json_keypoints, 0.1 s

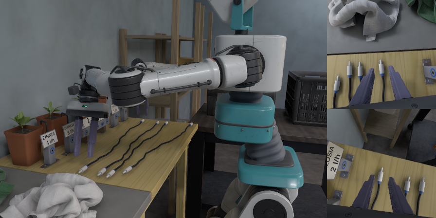R 555 -309 59, 5 -30 -95, -99 -10 -2, 36. L 530 278 60, -3 31 -95, 100 10 0, 36. Base. Camera 28 1024 413, 29 -93 -23, -95 -30 1
{"right": {"points": [549.3, -272.6, 172.8, 583.0, -306.1, 59.2, 527.7, -311.8, 58.1]}, "left": {"points": [533.6, 240.6, 174.4, 558.1, 280.5, 60.4, 502.1, 275.1, 60.4]}, "base": [0.0, 0.0, 0.000]}

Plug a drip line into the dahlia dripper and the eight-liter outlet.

{"right": {"points": [554.6, -268.0, 169.7, 587.0, -307.7, 57.7, 531.6, -313.5, 57.6]}, "left": {"points": [534.0, 236.8, 171.1, 559.2, 281.4, 59.0, 503.1, 276.7, 58.6]}}
